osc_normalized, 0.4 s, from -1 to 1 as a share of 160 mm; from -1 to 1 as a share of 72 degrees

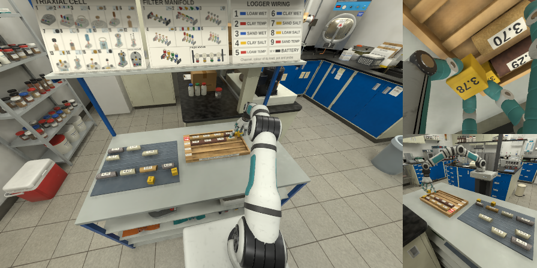R 746 -281 953, 17 0 -98, 98 -2 17, 35, tips 0 -26 147, 89 -29 145, 15 20 146, -15 20 146, -89 -29 145. Base. Camera 25 170 1664, 72 -14 -68, -18 -98 0

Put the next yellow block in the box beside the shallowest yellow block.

[0.003, 0.015, -0.183, 0.000, -0.003, 0.000, 0.75, 0.000, 0.000, 0.000, 0.000, 0.000, 0.000, 0.000, 0.000, 0.000, 0.000, 0.000, 0.000, 0.000, 0.000, 0.000, 0.000, 0.000, 0.000]
